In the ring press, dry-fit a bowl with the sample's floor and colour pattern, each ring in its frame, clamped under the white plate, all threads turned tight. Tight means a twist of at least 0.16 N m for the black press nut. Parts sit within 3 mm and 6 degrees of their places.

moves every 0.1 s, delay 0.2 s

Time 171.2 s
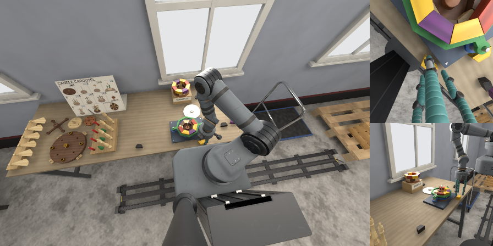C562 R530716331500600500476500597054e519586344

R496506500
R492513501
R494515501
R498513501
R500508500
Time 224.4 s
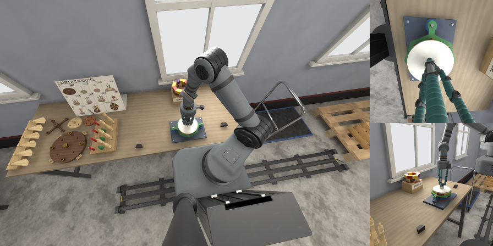C562 R501693358500600500422500562039e518565342

R500502500500556500500e503503497
R500502500500556500500
R500502500500557500500
R500502500500557500500e504505495
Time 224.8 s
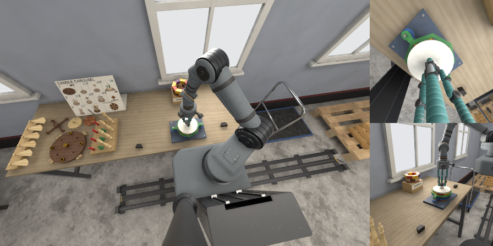C562 R501692358500600500492500600040e519565341

R500502500500556499500
R500502500500556499500
R500502500500557499500
R500502500500557499500
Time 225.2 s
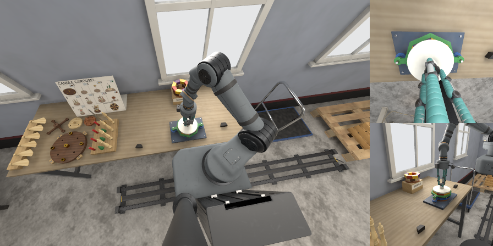C562 R501694358500600500569500572040e520568340

R500502500500556499500
R500502500500556499500e503505495
R500502500500556500500
R500502500500556500500
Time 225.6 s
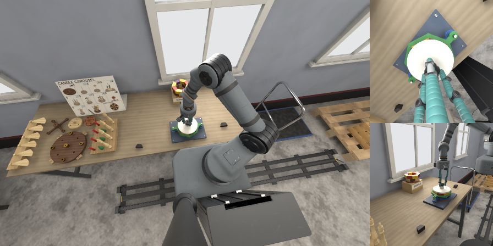C562 R501693358500600500600500495040e521568338

R500502500500556500500
R500502500500557500500
R500502500500554500500
R500502500500540500500
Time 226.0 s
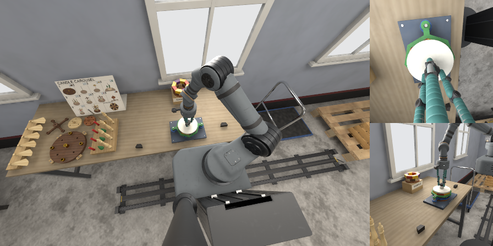C562 R501693358500600500563500422040e523569336

R500502500500527500500
R500502500500520500500e502504497
R500502500500519500500
R500502500500519500500
